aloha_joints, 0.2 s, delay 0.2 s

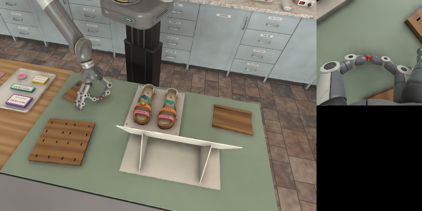R joints 36 67 19 133 -23 -21 23, 388 51 25, 16 41 -90, 95 -31 3, 8, tips 0 -19 158, 30 121 160, 0 13 160, -30 118 162. Torso joints 958. Base. Camera 919 664 847, -59 -30 -75, -51 86 6
[0.624, 1.170, 0.330, 2.324, -0.409, -0.369, 0.397, 0.06, 0.000, -0.019, 0.158, 0.030, 0.121, 0.160, 0.000, 0.013, 0.160, -0.030, 0.118, 0.162, 0.958, 0.000, 0.000, 0.000]

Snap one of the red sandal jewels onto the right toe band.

[0.551, 1.188, 0.293, 2.303, -0.340, -0.405, 0.402, 0.00, 0.000, -0.015, 0.156, 0.030, 0.121, 0.160, 0.000, 0.005, 0.156, -0.030, 0.119, 0.162, 0.958, 0.000, 0.000, 0.000]
